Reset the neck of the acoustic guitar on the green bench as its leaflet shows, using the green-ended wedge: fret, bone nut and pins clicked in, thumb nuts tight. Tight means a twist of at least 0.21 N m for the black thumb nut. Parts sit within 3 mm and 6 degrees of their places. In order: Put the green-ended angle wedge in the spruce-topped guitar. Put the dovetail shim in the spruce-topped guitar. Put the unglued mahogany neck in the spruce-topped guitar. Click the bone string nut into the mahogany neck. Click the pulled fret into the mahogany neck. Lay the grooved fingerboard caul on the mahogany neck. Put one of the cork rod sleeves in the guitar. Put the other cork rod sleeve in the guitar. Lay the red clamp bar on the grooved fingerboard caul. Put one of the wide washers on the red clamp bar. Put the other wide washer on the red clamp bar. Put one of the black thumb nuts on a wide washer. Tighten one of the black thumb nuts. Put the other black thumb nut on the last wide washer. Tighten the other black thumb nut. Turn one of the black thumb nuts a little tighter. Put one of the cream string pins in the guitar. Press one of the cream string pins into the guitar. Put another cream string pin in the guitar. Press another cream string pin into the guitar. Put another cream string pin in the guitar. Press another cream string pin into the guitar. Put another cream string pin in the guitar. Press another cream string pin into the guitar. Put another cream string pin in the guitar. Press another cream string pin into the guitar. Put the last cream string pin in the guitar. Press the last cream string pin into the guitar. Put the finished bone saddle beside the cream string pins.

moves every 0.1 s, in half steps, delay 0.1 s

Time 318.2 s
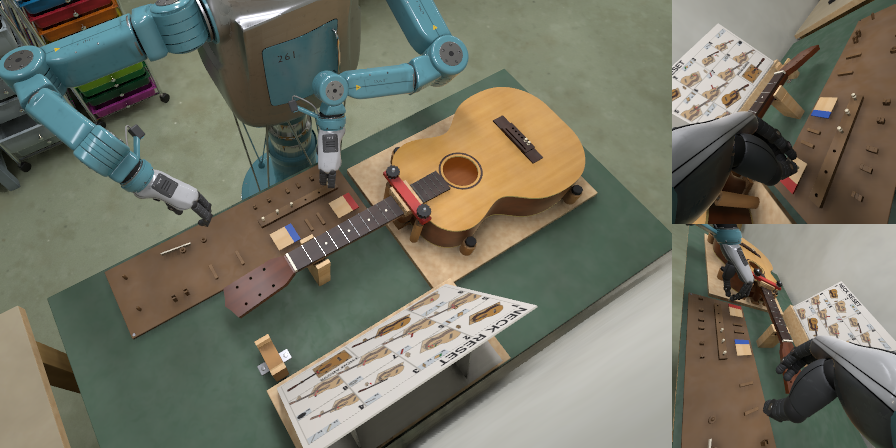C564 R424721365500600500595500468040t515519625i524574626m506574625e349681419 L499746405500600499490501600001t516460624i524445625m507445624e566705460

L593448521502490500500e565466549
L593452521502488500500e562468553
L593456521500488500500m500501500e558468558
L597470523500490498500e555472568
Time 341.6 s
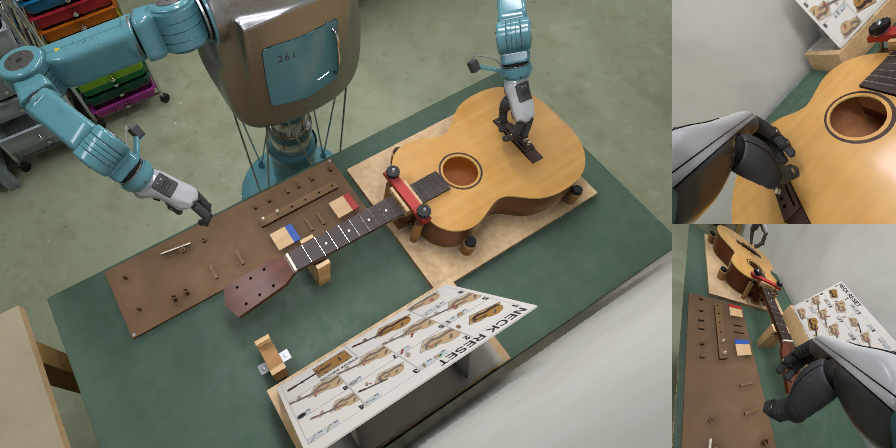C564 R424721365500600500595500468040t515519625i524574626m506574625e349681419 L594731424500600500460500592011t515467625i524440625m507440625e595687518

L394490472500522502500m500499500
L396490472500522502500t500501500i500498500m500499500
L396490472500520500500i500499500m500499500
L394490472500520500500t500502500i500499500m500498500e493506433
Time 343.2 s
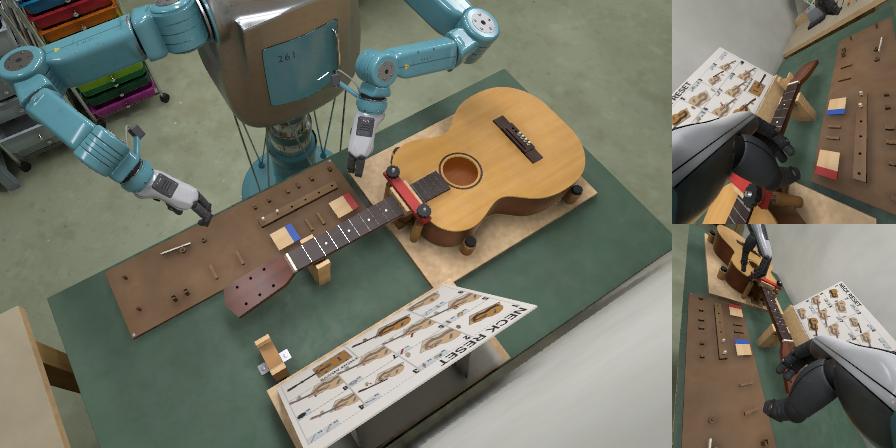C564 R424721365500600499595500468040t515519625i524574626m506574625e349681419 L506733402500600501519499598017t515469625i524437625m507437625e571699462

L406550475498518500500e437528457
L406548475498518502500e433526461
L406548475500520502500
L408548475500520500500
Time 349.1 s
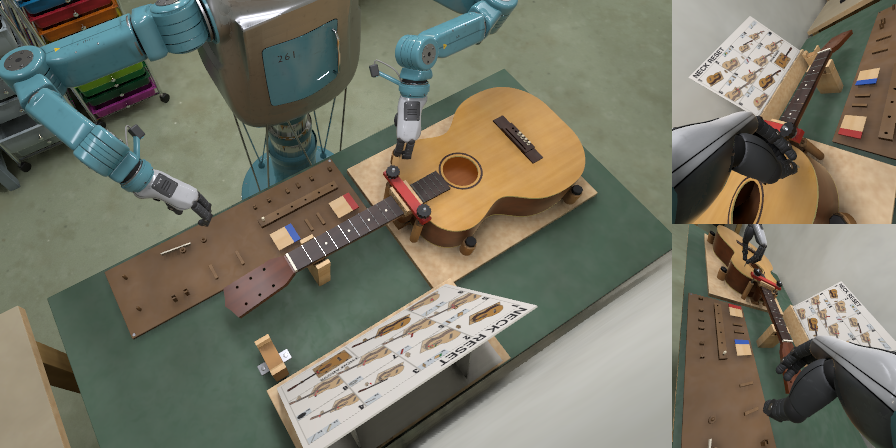C564 R424721365500600500595500468040t515519625i524574626m506574625e349681419 L542731415499600500494500600000t515460624i524446625m506446625e592694495

L604494534502478500500
L604494532502478498500
L604494532500478498500e511472573
L604494534500478500500
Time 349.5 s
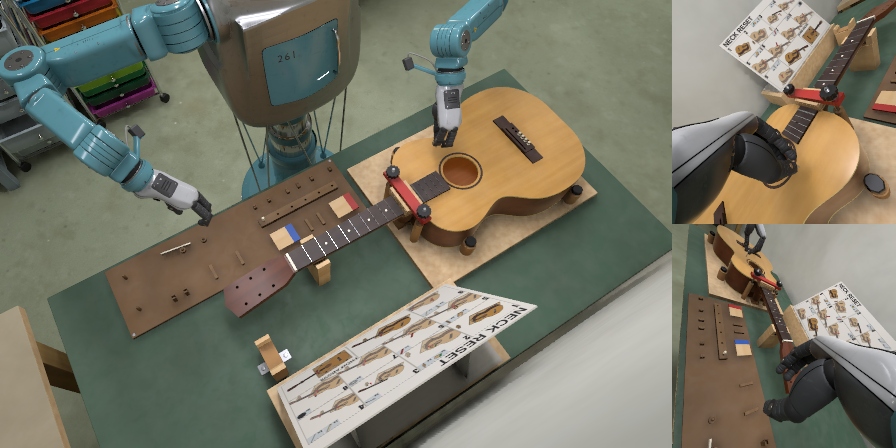C564 R424721365500600500595500468040t515519625i524574626m506574625e349681419 L564730421499600500478500597000t515460624i524446625m506446625e595689511

L604494534500478500500
L606494532500480500500
L606494532500480500500
L604494532500478498500
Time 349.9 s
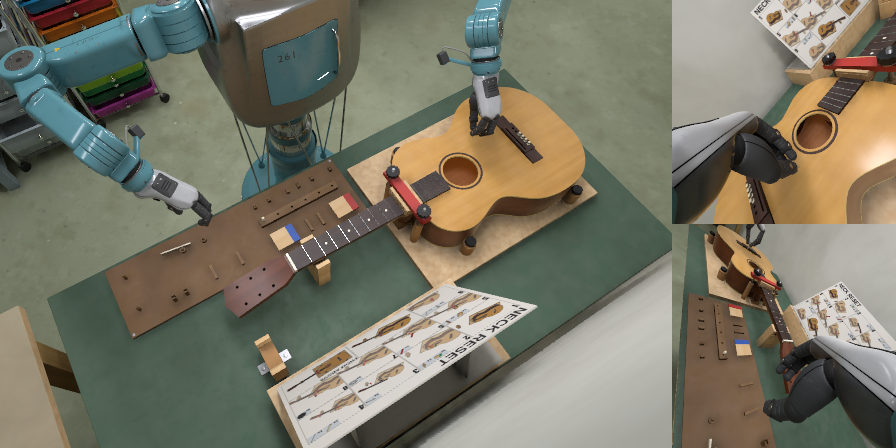C564 R424721365500600500595500468040t515519625i524574626m506574625e349681419 L584729427499600500465500594000t515460624i524446625m506446625e595686521

L600496531500478498500
L592500529500480500500
L567514521500486500500
L537526513500492498500
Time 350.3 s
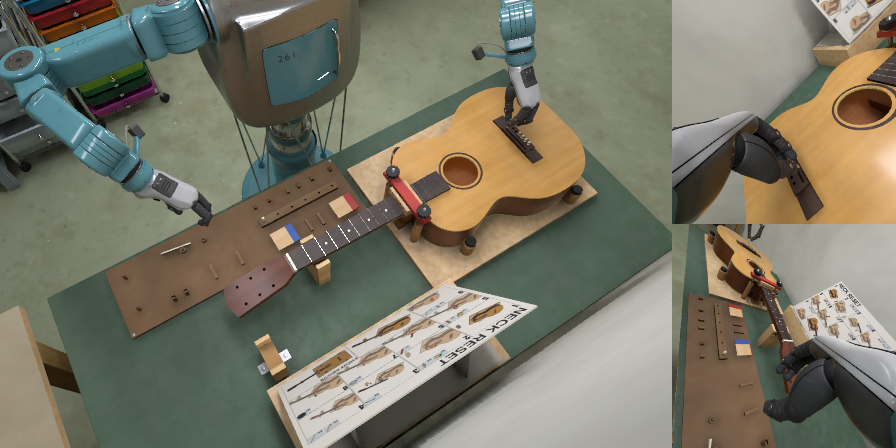C564 R424721365500600500595500468040t515519625i524574626m506574625e349681419 L607728434499600500450500586000t515460624i524446625m506446625e594683529

L516520505
hold
L500500500500500500500
hold
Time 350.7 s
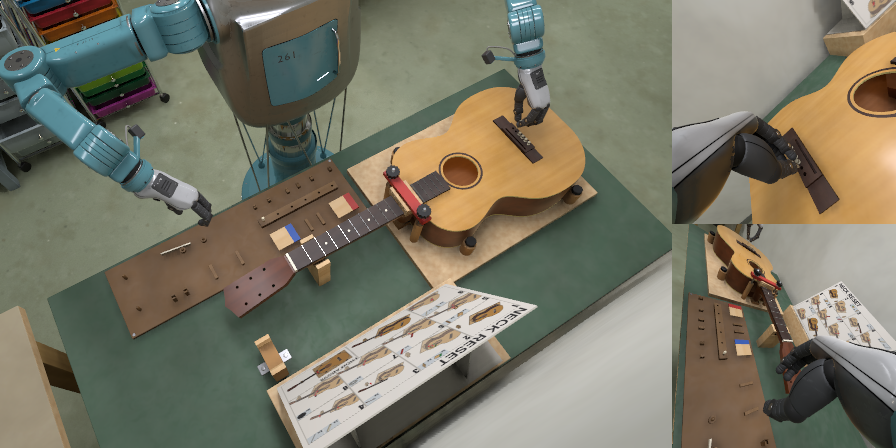C564 R424721365500600500595500468040t515519625i524574626m506574625e349681419 L611732436499600500448500585000t515460624i524446625m506446625e594684529

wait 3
L500502500498500500500
L500504500496500500500
L500504500496500500500
L500504500496500498500
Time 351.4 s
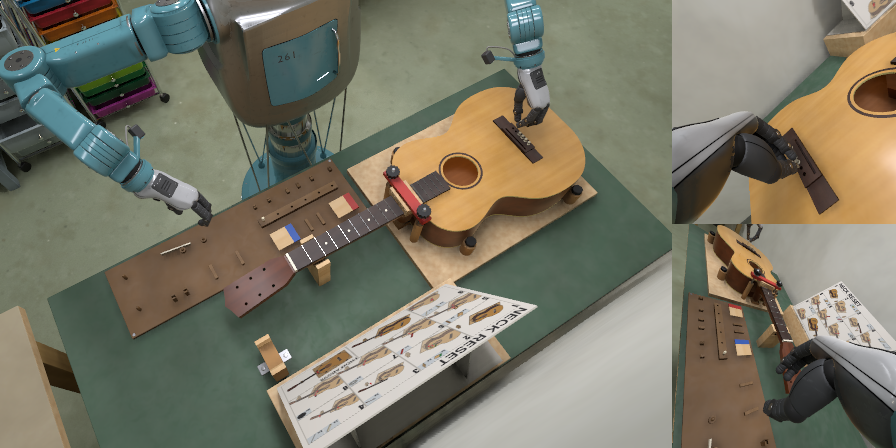C564 R424721365500600500595500468040t515519625i524574626m506574625e349681419 L611732435500600498448501585000t515460624i524446625m506446625e594684530

L502508500496500498500
L502510500
L500510500498500500500
L500508500
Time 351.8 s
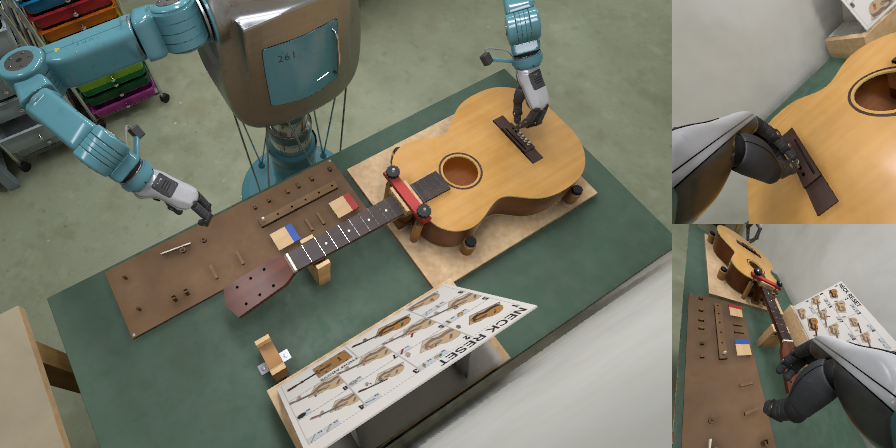C564 R424721365500600500595500468040t515519625i524574626m506574625e349681419 L611734435501600496448504585000t515460624i524446625m506446625e594684531

L500508500
L500506500
L500504500
hold
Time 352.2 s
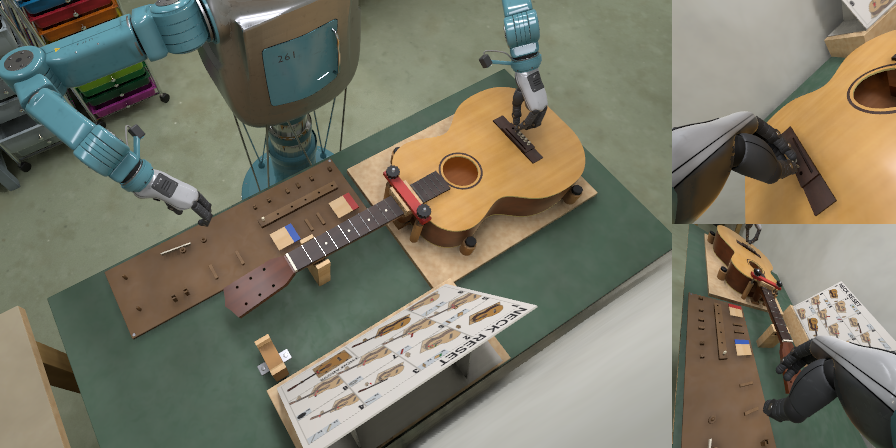C564 R424721365500600500595500468040t515519625i524574626m506574625e349681419 L611735435501600496448504585000t515460624i524446625m506446625e594685531

hold
hold
L500506500
L500512500
L500514500
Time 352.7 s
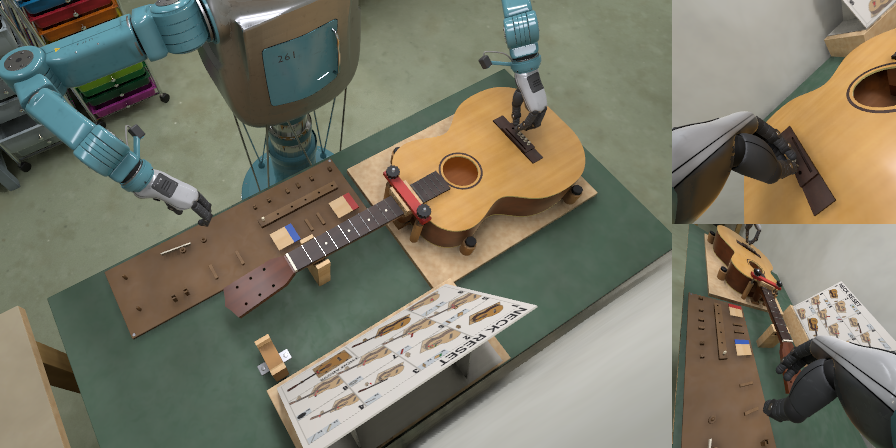C564 R423721365500600500595500468040t515519625i524574626m506574625e349681419 L611736435501600496448504585000t515460624i524446625m506446625e594685531

L500512500
L500510500t500499500i500501500m500501500
Lt500501500i500499500m500499500
Lt500502500i500498500m500498500
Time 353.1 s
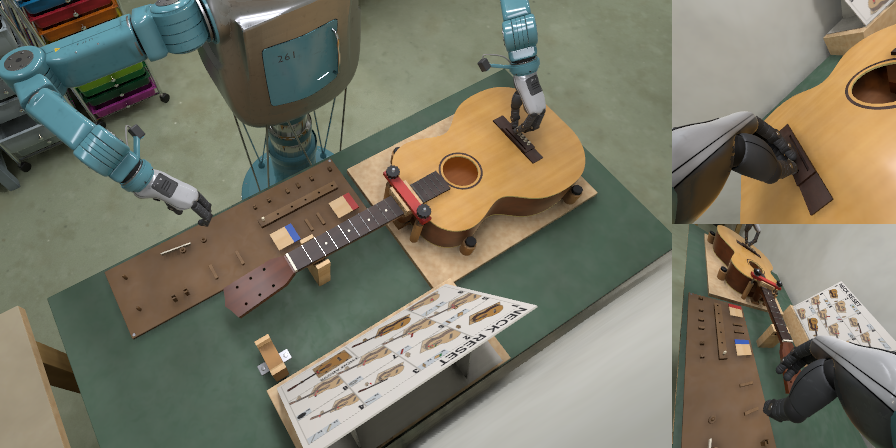C564 R423721365500600500595500468040t515519625i524574626m506574625e349681419 L611738435501600496448504585000t515460625i524446625m506446625e594685531

Lt500502500m500497500
Li500498500m500498500
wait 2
L500498500t500502500i500498500m500498500
L500494500i500499500
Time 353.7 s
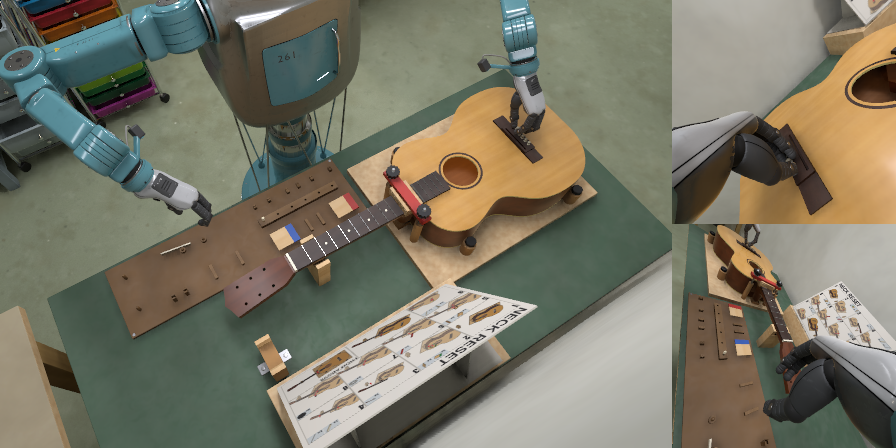C564 R424721365500600500595500468040t515519625i524574626m506574625e349681419 L611738435501600496448504585004t515462625i524443625m506444625e594685531

L500484498
L502474494502500500500t500502500
L509480485506500502500i500499500m500499500
L512492477508500503500
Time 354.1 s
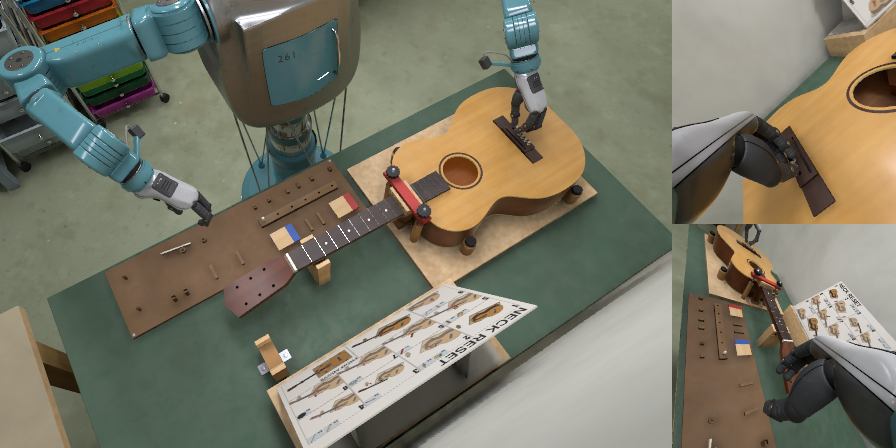C564 R424721365500600500595500468040t515519625i524574626m506574625e349681419 L611735435501600496448503585007t515464625i524442625m506442625e594685531

L509500483
hold
L500506500e500496500
L500512500e500496500
